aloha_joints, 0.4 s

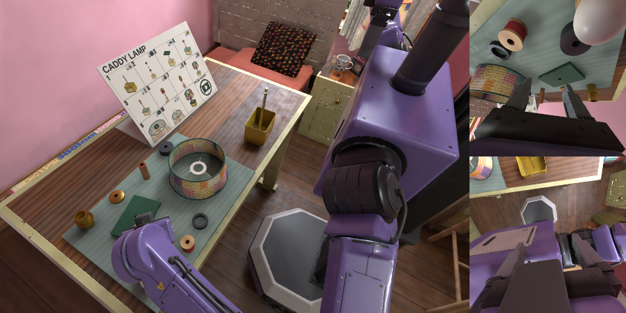R joints 140 51 115 131 108 136 -131, 147 -144 1167, 0 0 -100, 0 -100 0, 94. L joints 135 114 44 118 -65 -75 -13, 443 403 857, 45 -40 -80, 66 75 0, 62. Torso joints 671. Base. Camera 175 546 1436, 26 -58 -77, -89 -46 5
[2.357, 1.989, 0.775, 2.068, -1.140, -1.309, -0.235, 0.66, 2.447, 0.887, 1.999, 2.286, 1.891, 2.376, -2.290, 1.00, 0.671, 0.000, 0.000, 0.000]

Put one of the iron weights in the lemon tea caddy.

[2.480, 1.637, 0.555, 1.698, -0.523, -1.588, -0.944, 0.66, 2.446, 0.889, 1.999, 2.288, 1.892, 2.375, -2.290, 1.00, 0.672, 0.000, 0.000, 0.000]
